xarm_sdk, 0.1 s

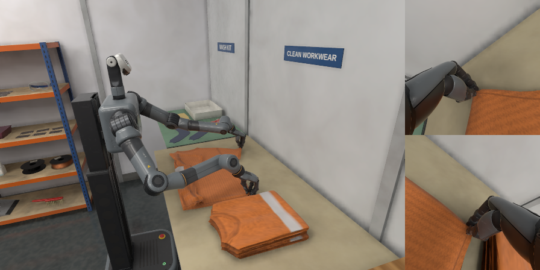R 635 -311 35, 2 0 -100, 100 -4 2, 0, tips 17 35 124, 24 50 125, 6 51 126, -13 47 121. L 773 202 38, 2 0 -100, -99 -14 -2, 0, tips 14 -45 123, 24 -51 125, 6 -51 126, -13 -47 121. Base. Camera 226 -1308 791, 17 91 -38, 98 -21 -6
right.set_servo_cartesian([635.5, -311.1, 35.1, 178.8, 0.1, 87.7])
right.set_gripper_position(0)
right.move_thumb(16.6, 35.3, 124.1)
right.move_index(23.7, 50.0, 124.8)
right.move_middle(5.6, 51.2, 126.0)
right.move_ring(-12.6, 47.4, 121.3)
left.set_servo_cartesian([773.2, 201.7, 38.4, -179.0, 0.1, -82.1])
left.set_gripper_position(0)
left.move_thumb(13.8, -44.8, 122.5)
left.move_index(23.8, -51.4, 125.0)
left.move_middle(5.6, -50.7, 126.2)
left.move_ring(-12.6, -47.4, 120.6)
base.move(0.0, 0.0, 0.0)

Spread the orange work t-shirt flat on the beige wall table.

right.set_servo_cartesian([639.5, -310.8, 38.7, 178.8, 0.1, 87.7])
right.move_thumb(22.7, 75.8, 102.3)
right.move_index(21.8, 25.9, 111.9)
right.move_middle(5.6, 36.2, 117.8)
right.move_ring(-12.1, 47.4, 121.3)
left.set_servo_cartesian([773.4, 201.7, 38.3, -179.0, 0.1, -82.1])
left.move_thumb(22.7, -80.3, 101.6)
left.move_index(21.9, -27.5, 112.5)
left.move_middle(5.6, -35.7, 117.5)
left.move_ring(-12.2, -48.1, 121.4)
base.move(0.1, 0.0, 0.0)
